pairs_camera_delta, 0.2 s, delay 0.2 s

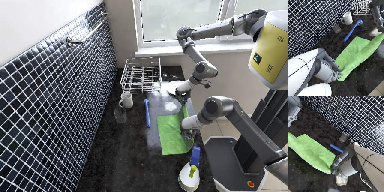R 238 39 914, 13 76 64, -99 13 5, 0, tips 17 42 135, 26 54 136, 3 51 134, -11 50 131. L 228 192 734, 24 76 60, 95 -5 -31, 0, tips 17 -41 135, 26 -55 136, 8 -55 137, -11 -51 132. Camera 1633, -8 -76 -64

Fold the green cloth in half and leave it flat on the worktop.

R: position x=-64 y=+21 z=+16 rotation rx=-0.3 ry=-1.3 rz=-0.7 thumb thumb_x=+6 thumb_y=+43 thumb_z=-25 index index_x=-8 index_y=-25 index_z=-12 middle middle_x=+3 middle_y=-10 middle_z=-5 ring ring_x=+0 ring_y=+2 ring_z=+1 | L: position x=-51 y=+30 z=+21 rotation rx=+0.0 ry=-4.9 rz=-1.4 thumb thumb_x=+6 thumb_y=-44 thumb_z=-24 index index_x=-7 index_y=+25 index_z=-13 middle middle_x=-3 middle_y=+16 middle_z=-10
